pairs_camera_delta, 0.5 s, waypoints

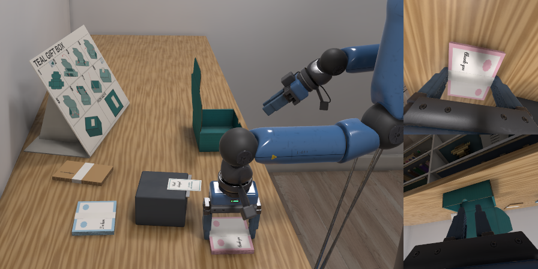R 193 -78 1590, -75 54 38, -13 44 -89, 21. L 60 208 1188, -5 83 56, -100 0 -9, 88. Base. Camera 1492, 4 -91 -41

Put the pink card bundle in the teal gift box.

R: position x=+14 y=-2 z=+0 rotation rx=-0.4 ry=-0.3 rz=-0.5 | L: position x=+5 y=-42 z=+15 rotation rx=+0.1 ry=+0.0 rz=-0.1 grip=-6 | base forward=+0 left=+0 turn_left=+0.0
